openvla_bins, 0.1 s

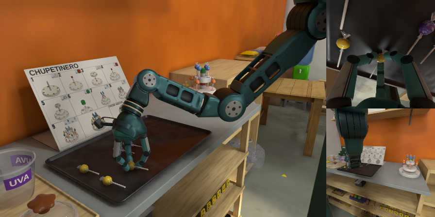R -93 161 741, 1 94 33, 66 -25 71, 19, tips 0 -18 153, 15 9 152, -15 9 152. Base. Camera 1237, -1 -94 -33

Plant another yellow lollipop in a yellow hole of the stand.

128 128 128 128 128 128 6 128 128 128 128 128 128 128 128 128 128 128 128
